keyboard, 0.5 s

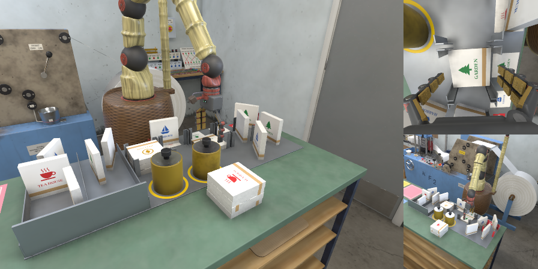R 36 404 837, -1 100 0, -52 -1 85, 132. Base. Camera 456, 0 43 90, 100 -1 0

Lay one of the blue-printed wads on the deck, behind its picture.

> d80 r101 w41 k3 e12 j12
